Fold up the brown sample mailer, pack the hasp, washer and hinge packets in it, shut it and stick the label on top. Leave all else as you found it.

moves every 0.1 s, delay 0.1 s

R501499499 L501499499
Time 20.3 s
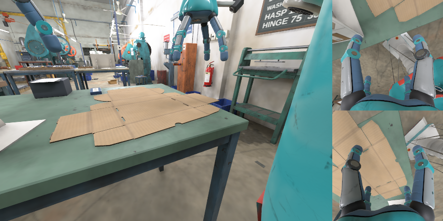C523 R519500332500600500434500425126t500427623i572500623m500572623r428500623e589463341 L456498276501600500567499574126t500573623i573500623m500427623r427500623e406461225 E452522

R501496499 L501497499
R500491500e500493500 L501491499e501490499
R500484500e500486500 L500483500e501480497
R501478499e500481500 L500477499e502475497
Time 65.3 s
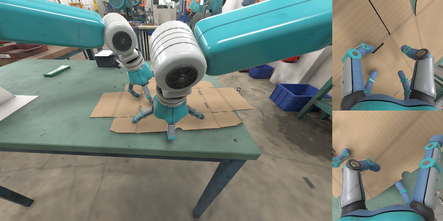C540 R503564312497592539508539408051t500471611i595500610m500535614r404500608e574497293 L486562349522591536472470591078t500546623i547500623m500454623r454500623e416497290 E500540

R499495510m500478489
R499494510502500500500m500478489
R498493510m500478489
R499494510m500478489
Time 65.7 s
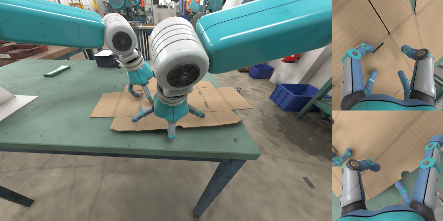C540 R504562312497592539509539408048t500471611i595500610m500532612r404500608e574496293 L486562349522591536472470591078t500546623i547500623m500454623r454500623e416497290 E500540

R499494511m500478489
R498493511m500479489
R498492512
R499494506m500499500 Lm500471496
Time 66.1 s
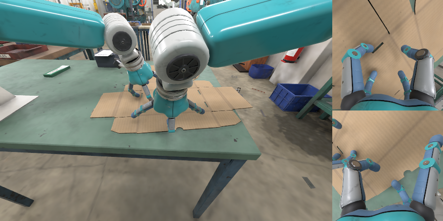C540 R503560314497591540508540409030t500471611i595500610m500514603r404500608e575494293 L486562349522591536472470591079t500546623i547500623m500454622r454500623e416496290 E500540

R500494503m500512508
R500496502m500515509 Li510500501m500471497
Rm500512506
Lm500472497
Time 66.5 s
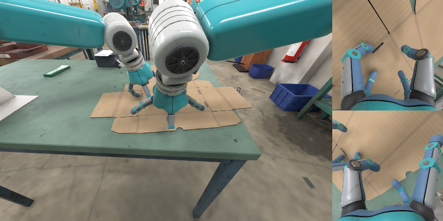C540 R503558315497591541508541409041t500471611i595500610m500526610r404500608e575493293 L486562349522591536472470591079t500546623i547500623m500454623r454500623e416497290 E500540

hold
R500500497 L499517496
R498500489499501500500 L499512496
R497500482498502500500 L498509494i509500501
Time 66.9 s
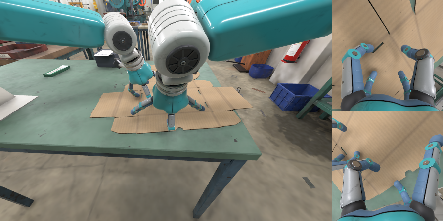C540 R503558312497591540507540409045t500471611i595500610m500529611r404500608e574494293 L486561349521591536472471591079t500546623i547500623m500453623r454500623e416496290 E500540

R496500479 L498509488i509500501m500473497
R496500478499502500500 L497510480501502500500
R497500478498502500500 L497511471500503500500i506500500m500477496
R497500479 L496511466500504501500i504500500m500478497
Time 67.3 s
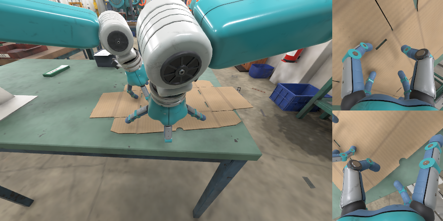C540 R502559303498592538505538408045t500471611i595500610m500529611r404500608e572496292 L486561343523590536474470592085t500546623i551500624m500447623r454500623e411497288 E500540

R496500479498501500500 L495511464499504501500i502500500m500485498
R496500479498502500500 L495512469500503501500i499500500m500488499
R496499479 L496512474500503501500i498500500m500489499
R497499479499501500500 L497511482i497500499m500489499
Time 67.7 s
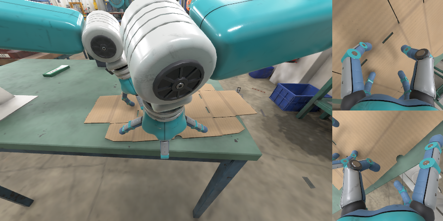C540 R500559294499593536503536407045t500471611i595500610m500529611r404500608e570498291 L485561332525590535479470593083t500546623i551500624m500449624r454500623e406497286 E500540

R497500479498501500500 L497511492i497500499m500488499
R497500483498501500500 L498510498i496500500m500488499
R498500491 L497510499m500488499
Li496500500
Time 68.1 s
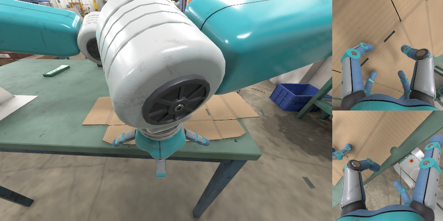C540 R499559287499594534502534406045t500471611i595500610m500529611r404500608e567500291 L485561331525591534479471593082t500546623i548500623m500451623r454500623e405497286 E500540

R500499500 Lm500489500
Lm500490500
L497505499i498500500
R501499501501500500500 L497498499m500491501
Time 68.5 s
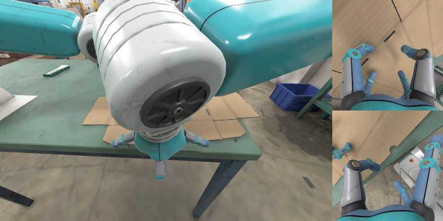C540 R499559287499594534502534406045t500471611i595500610m500529611r404500608e567500291 L485561331525591533479472594082t500546623i546500623m500451623r454500623e405497286 E500540

R502499501 L497493505502499501500
R502499500502499500500 L499493517502497500500i501500500m500494500
R502500500502499500500 L500494529501496500500m500503500
R502500500502499500500 L500496535500495500500m500509500
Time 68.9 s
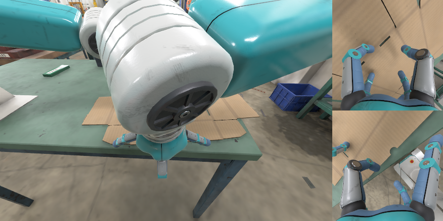C540 R500559287499593536503537407045t500471611i595500610m500529611r404500608e568500291 L484560337523591535476470592089t500546623i546500623m500444623r454500623e408496287 E500540

R502500501 L499499531500496500500m500510500
R502499500502499500500 L499503519501498500500
R502499500 L499507509
R502499500501499500500 L500509504
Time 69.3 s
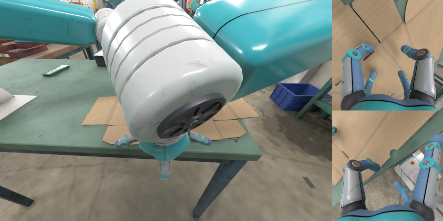C540 R501560288498592539504539408045t500471611i595500610m500529611r404500608e569499291 L484561347522591536472470591080t500546623i546500623m500453623r454500623e413496289 E500540

R502499500502499500500 L500507501
L499506498
R502500501501499500500 L499506494
R502500501501499500500 L500506488
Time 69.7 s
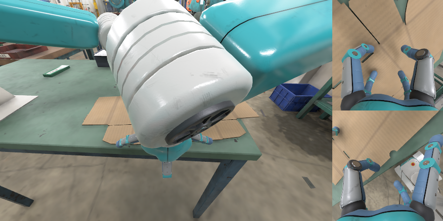C540 R502560288498591540505541409045t500471611i595500610m500529611r404500608e569499291 L484562347523590536472470591077t500546623i545500622m500456623r454500623e413497289 E500540

R502500501502499500500 L500505482i501500501
R502499500502499500500 L501505476i503500501m500495501e491502497
R502499500502499500500 L501504472m500492501
L501504467i506500501m500490501
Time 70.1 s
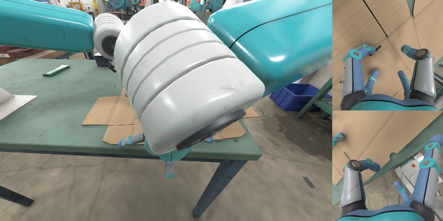C540 R503560289497590543506543410045t500471611i595500610m500529611r404500608e570499291 L485562339522590537472470591072t500546623i543500623m500460623r454500623e409496288 E500540

R501499500501500500500 L500504471i506500501m500488501
L500504483i506500501m500487501
Li507500501m500487501
Lm500487500
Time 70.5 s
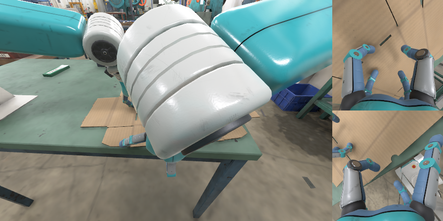C540 R503560289497590544506544410045t500471611i595500610m500529611r404500608e570499291 L485562332522590537472470591074t500546623i544500623m500458623r454500623e407497287 E500540

Li508500500m500486500
Lm500485500
Lm500484500
R500498498 Li509500500m500484500
Lm500483500
R499498498 Li510500500m500483500
Lm500482500
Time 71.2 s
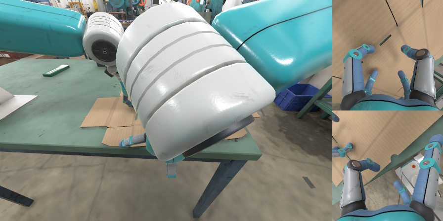C540 R503559288497590544506544410045t500471611i595500610m500529611r404500608e570499291 L485562332522590536472470591076t500546623i544500623m500457623r454500623e407497287 E500540

Li510500500
Li511500500m500481500
R508495507499499500500
R521489518497499500500 Lm500480499
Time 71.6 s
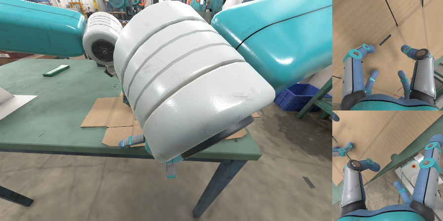C540 R504559289497590543507543410045t500471611i595500610m500529611r404500608e572498292 L486561332523590536472470591077t500546623i545500623m500456623r454500623e407497287 E500540

R530486526495499500500 Li511500500
R532486529495499499500 Lm500480499
R531489531495500499500 Li511500499m500480499
R531493532496500500500 Li511500499
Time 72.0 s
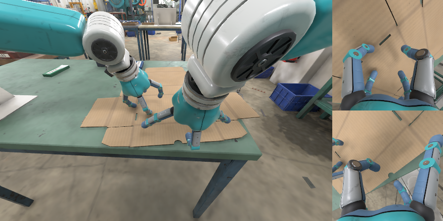C540 R517554301497593536508536407045t500471611i595500610m500529611r404500608e588489292 L486561332523590536472470591078t500546623i546500623m500454623r454500623e407497287 E500540

R534496535496500500500 L498497496
R536498539496500499500 L498483496
R537499543497500499500 L493479503500500502500i501500500
R538500547497500499500 L483485511499501504500i494500500m500507500
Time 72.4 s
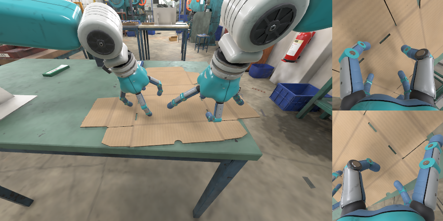C540 R532553318497595531508531405045t500471611i595500610m500529611r404500608e601483289 L484556332521591536473470592096t500546623i555500623m500437623r454500623e406494287 E500540

R539501549497500500500 L467493522497503508500i492500501m500515501
R539502551497500500500 L452496532496505511500i493500500m500516501
R538503550497500499500 L443497538495506513500
R535503548497500499500 L439497540495506513500
